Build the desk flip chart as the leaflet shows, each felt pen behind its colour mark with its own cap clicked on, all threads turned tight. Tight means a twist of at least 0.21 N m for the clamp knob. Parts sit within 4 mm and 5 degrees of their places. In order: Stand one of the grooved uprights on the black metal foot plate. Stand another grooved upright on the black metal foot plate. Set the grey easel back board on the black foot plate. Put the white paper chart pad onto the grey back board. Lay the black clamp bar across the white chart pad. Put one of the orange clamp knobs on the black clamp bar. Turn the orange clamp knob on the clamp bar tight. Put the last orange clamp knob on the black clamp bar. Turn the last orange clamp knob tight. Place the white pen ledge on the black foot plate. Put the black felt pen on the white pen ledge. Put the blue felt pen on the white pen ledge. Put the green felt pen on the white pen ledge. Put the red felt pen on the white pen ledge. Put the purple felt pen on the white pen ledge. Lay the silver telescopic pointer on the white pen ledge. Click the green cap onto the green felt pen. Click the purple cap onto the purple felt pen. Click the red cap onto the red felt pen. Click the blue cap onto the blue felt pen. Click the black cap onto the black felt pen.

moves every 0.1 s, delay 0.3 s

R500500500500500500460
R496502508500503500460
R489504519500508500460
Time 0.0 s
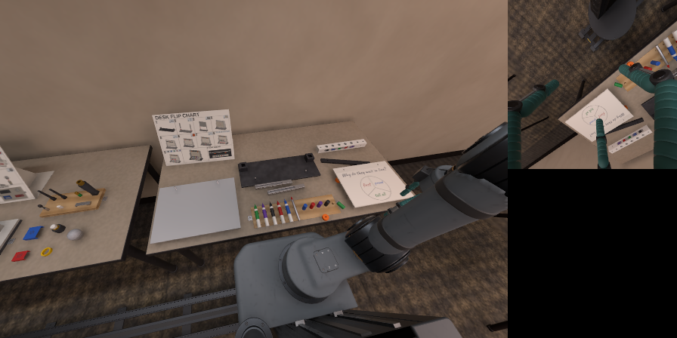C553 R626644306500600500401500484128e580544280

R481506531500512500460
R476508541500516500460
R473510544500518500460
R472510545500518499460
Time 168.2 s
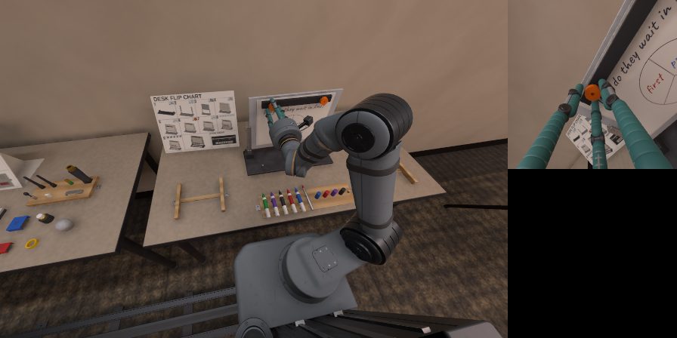C553 R517604401483500599597515517038e547552306

hold
R500500500500500500462
R500500500
hold
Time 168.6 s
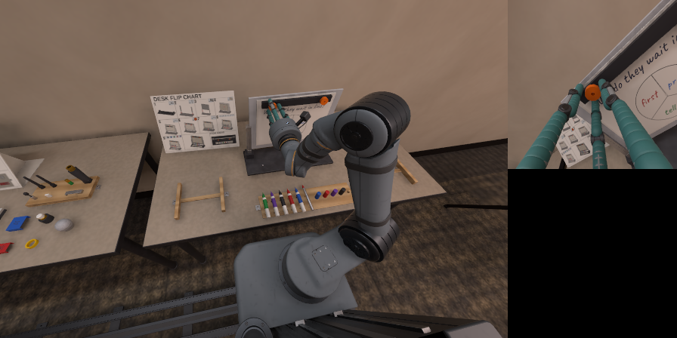C553 R516604401483500599598506517038e547552307

hold
hold
hold
R500499500499500504500
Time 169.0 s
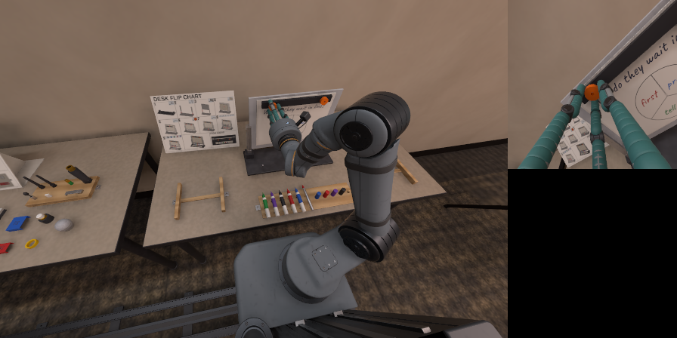C553 R516604401483500599598506517030e547552307

R500499500496500523500
R500499500493500544500
R500499499491500552500
R500499499491500553500
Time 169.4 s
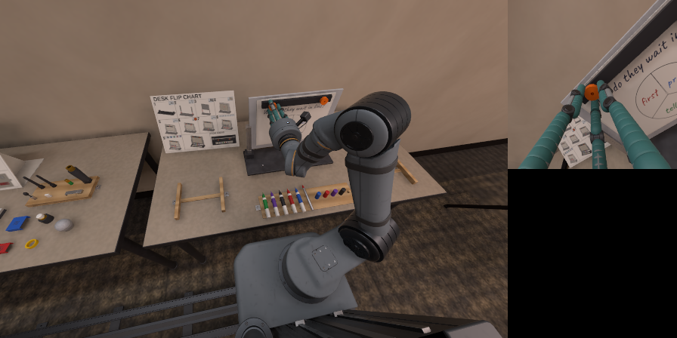C553 R516604401483500599596521516030e547552306

R500499500491500554500
R500499500491500554500e502505494
R500499500490500554500
R500499499491500554500
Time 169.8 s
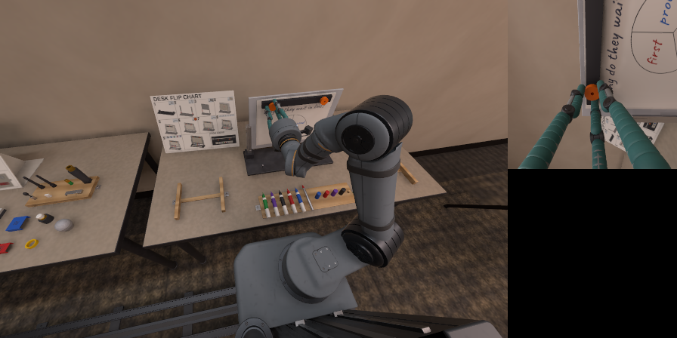C553 R516604401483500599550586509030e547553305

R500499500491501554500
R500499499490500554500
R500499499491500554500
R500499499491501553500
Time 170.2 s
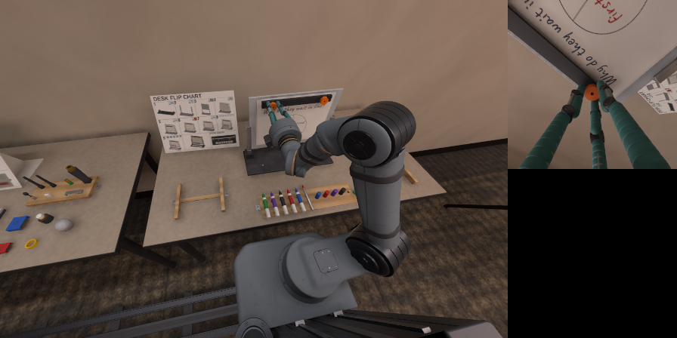C553 R516604401483500599481598497030e548554303

R500499500490500553500
R500499500491500554500e500499501
R500499499491501554500
R500499500490500554500
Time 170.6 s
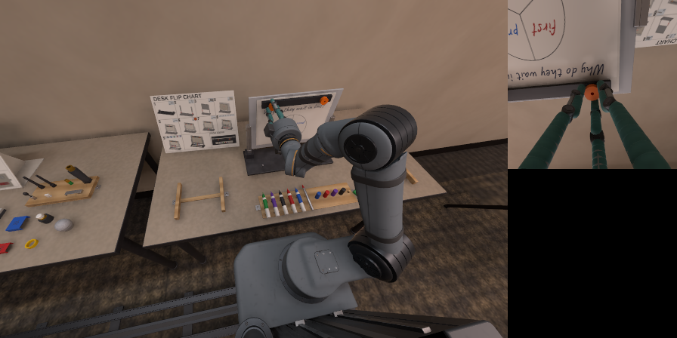C553 R516604401483500599416551485029e548555302

R500499499491500554500e500499500
R500499499491500554500
R500499500491500554500e500499501
R500499499491500554500
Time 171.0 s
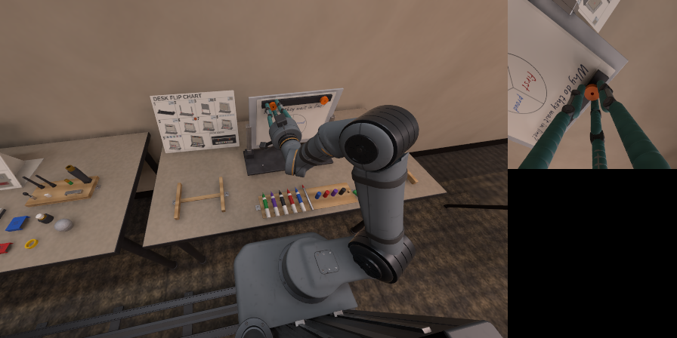C553 R516604401483500599409461485029e548555302

R500499500491500554500e499499502
R500499499491500554500
R500499500491501553500
R500499499490500554500e500499501
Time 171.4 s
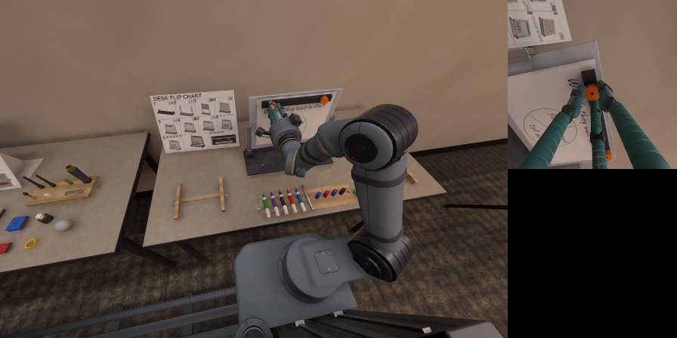C553 R516604401483500599468405495029e548554302

R500499499491500554500
R500499500491501554500
R500499499490500554500
R500499499491500550500
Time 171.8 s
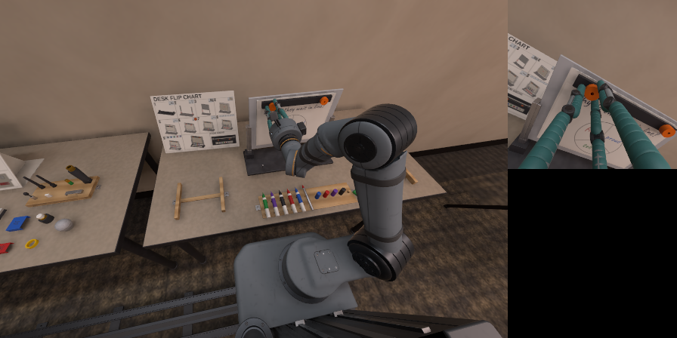C553 R516604400483500599548413508029e548555302

R500499500495501531500
hold
R500499499500500501500
R500499499500500500500
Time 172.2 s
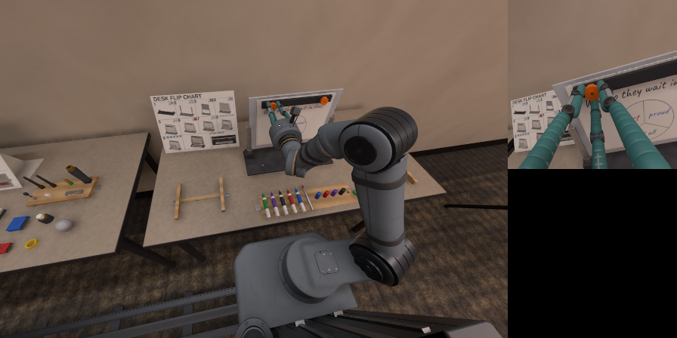C553 R516604401483500599592463516029e548555301

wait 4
R500498499
hold
hold
hold
R500498499500500500510
R500498499500500500508
hold
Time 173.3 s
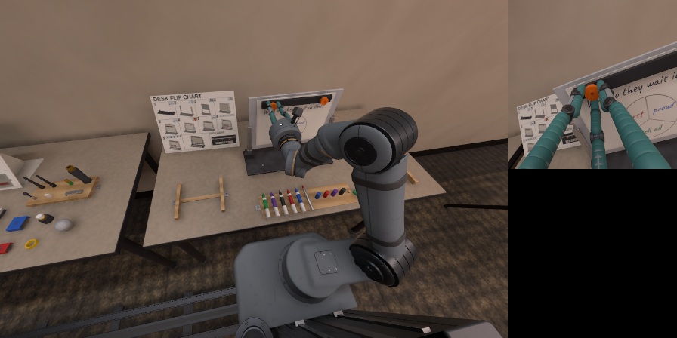C553 R516604401483500599592464516029e549555301

hold
R500502500502500488500
R500502500506500466500
R501501500508501451500
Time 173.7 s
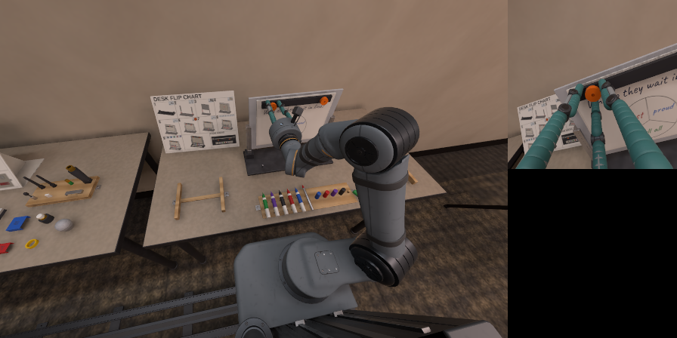C553 R516603401483500599592464516038e549555301

R500500500509501446500
R500500500510500446500
R500500500510500446500
R500500500509500446500
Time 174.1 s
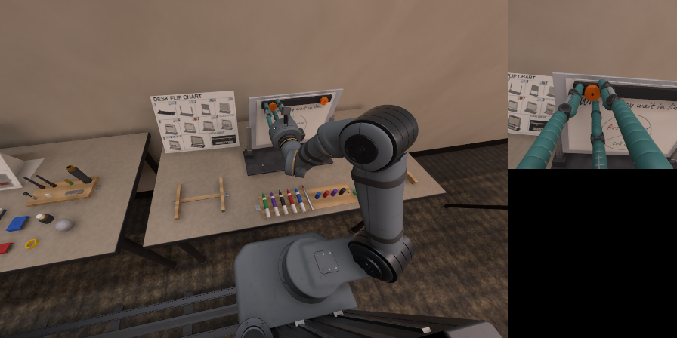C553 R516603400484500599551415509038e548554302

R500500500509500446500
R500500500510500447500
R500500500510500447500
R500500500509500446500
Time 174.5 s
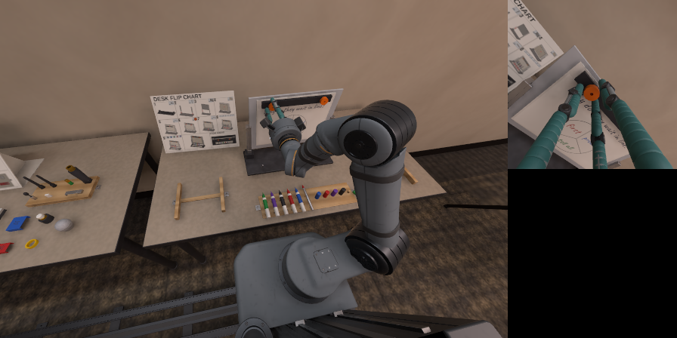C553 R516603400483500599471404495038e548553303

R500500500509500446500
R500500500510500447500e500501500
R500500500510500447500
R500500500510500446500e501501498
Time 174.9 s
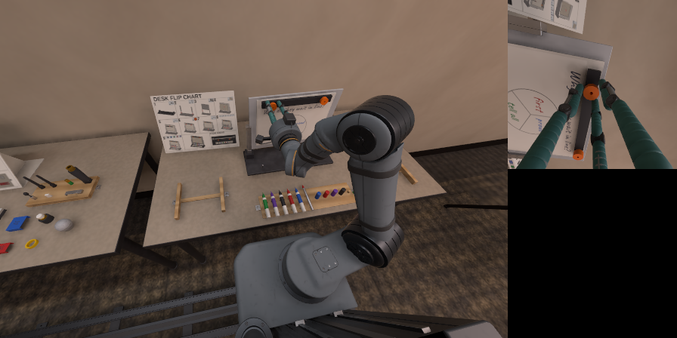C553 R516603400483500599411457485038e548552305

R500500501509501446500
R501500500509501446500
R500500500509500446500e501500498
R500500500509500447500
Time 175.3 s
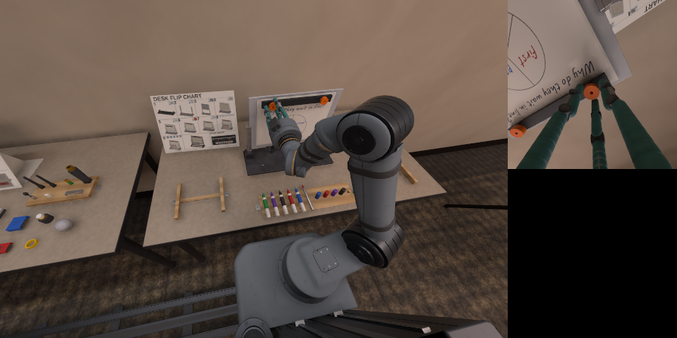C553 R516603401484500599409538485038e547553305

R500499499510500447500
R499500500509500446500e500501499
R500501501509500446500
R500499499510500446500e500501499
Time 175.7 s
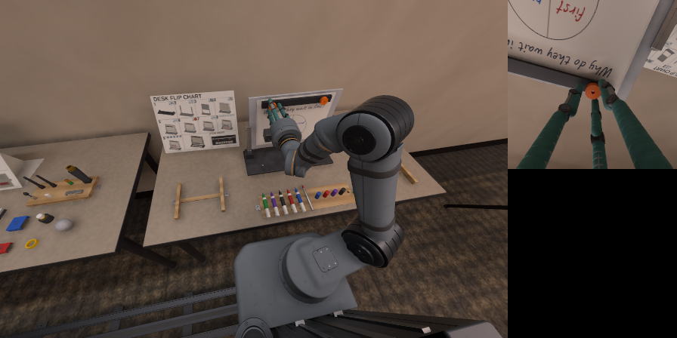C553 R516603401483500599467594495038e547552306

R500500500510500446500
R500501500509500446500
R500500500509500446500e501500498
R500499500510500447500
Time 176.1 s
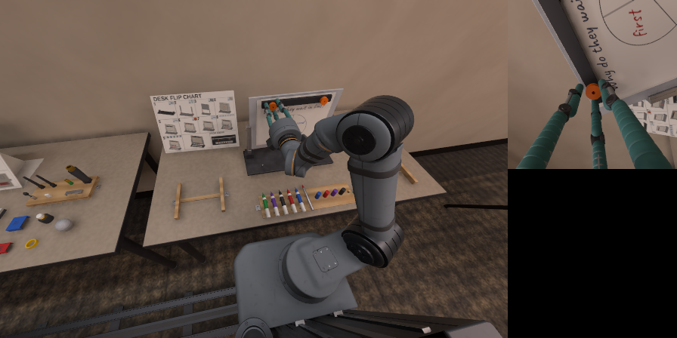C553 R516603401483500599547588508038e547553305

R500499499510500447500
R499501501507500459500
R500501501503500480500
R501499499
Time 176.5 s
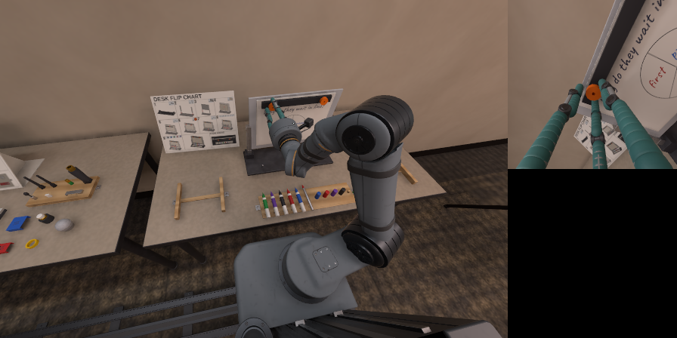C553 R516603401483500599596523516038e547552306

R500499499
hold
hold
hold
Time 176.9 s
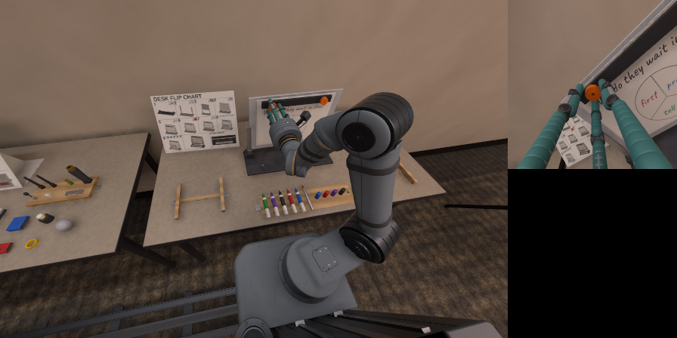C553 R517603400483500599598506517038e547552306

R500501500
R500501501
hold
hold
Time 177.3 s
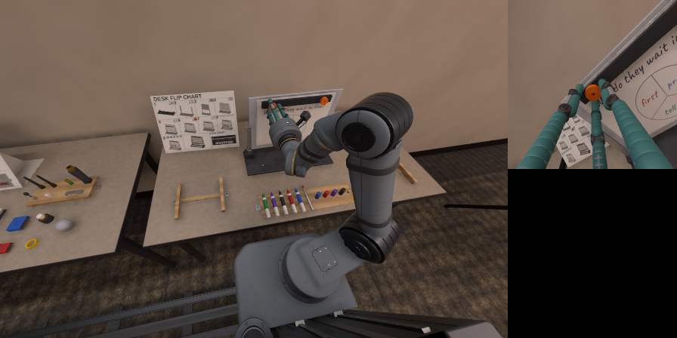C553 R516604401483500599598506517038e547552306

hold
R500500500500500500462
hold
hold
hold
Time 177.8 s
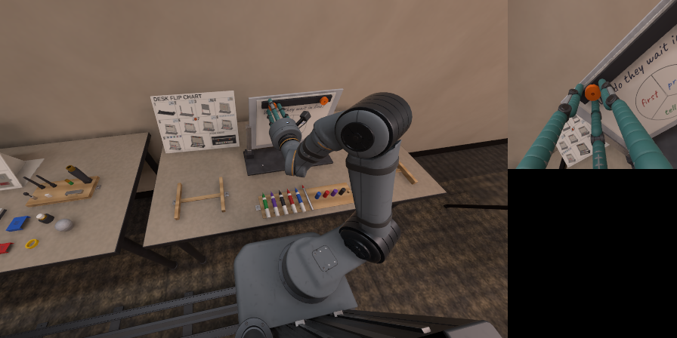C553 R516604401483500599598506517038e547552306

hold
hold
hold
hold
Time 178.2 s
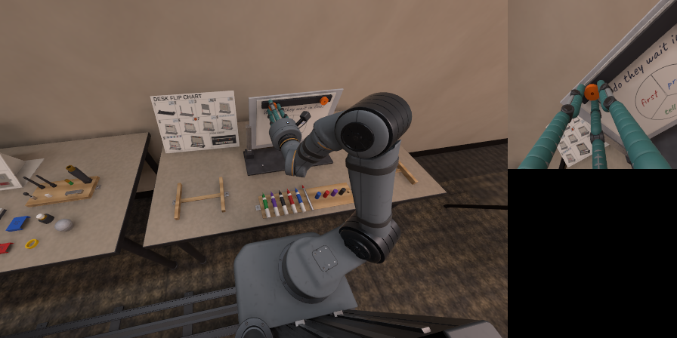C553 R516604401483501599598506517031e547552306

R500499500498500513500
R500499500495500534500
R500499499492500549500
R500499500491500553500e503503494
